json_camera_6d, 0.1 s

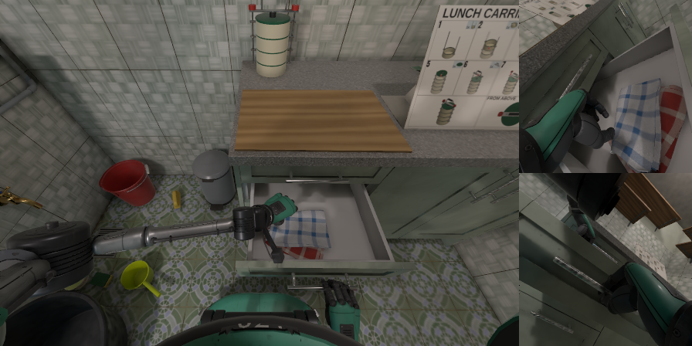R 197 331 559, 0 -34 94, 0 -94 -34, 0, tips 15 45 122, 21 51 125, 4 46 123, -12 48 123, -28 58 110. L 87 145 619, 16 41 90, -80 59 -13, 11, tips 15 -28 124, 15 -65 125, 6 -44 75, -10 -40 66, -21 -39 59. Base. Head 0 45. Camera 1289, 0 -61 -79
{"right": {"position": [0.197, 0.331, 0.559], "rotation": [-1.000, -0.003, -0.003, 0.004, -0.941, -0.340], "gripper": 0.000, "thumb": [0.015, 0.045, 0.122], "index": [0.021, 0.051, 0.125], "middle": [0.004, 0.046, 0.123], "ring": [-0.012, 0.048, 0.123], "little": [-0.028, 0.058, 0.110]}, "left": {"position": [0.087, 0.145, 0.619], "rotation": [0.581, 0.696, -0.423, -0.798, 0.588, -0.128], "gripper": 0.011, "thumb": [0.015, -0.028, 0.124], "index": [0.015, -0.065, 0.125], "middle": [0.006, -0.044, 0.075], "ring": [-0.010, -0.040, 0.066], "little": [-0.021, -0.039, 0.059]}, "base": [0.000, 0.000, 0.000], "head": [0.000, 0.786]}

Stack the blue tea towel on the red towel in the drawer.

{"right": {"position": [0.199, 0.331, 0.558], "rotation": [-1.000, -0.005, -0.002, 0.006, -0.939, -0.343], "gripper": 0.000, "thumb": [0.017, 0.073, 0.107], "index": [0.019, 0.026, 0.112], "middle": [0.005, 0.043, 0.121], "ring": [-0.012, 0.047, 0.122], "little": [-0.027, 0.056, 0.109]}, "left": {"position": [0.078, 0.146, 0.622], "rotation": [0.470, 0.758, -0.452, -0.862, 0.504, -0.051], "gripper": 0.012, "thumb": [0.015, -0.027, 0.124], "index": [0.014, -0.066, 0.125], "middle": [0.006, -0.044, 0.074], "ring": [-0.010, -0.040, 0.066], "little": [-0.021, -0.039, 0.059]}, "base": [0.000, 0.000, 0.000], "head": [0.000, 0.786]}
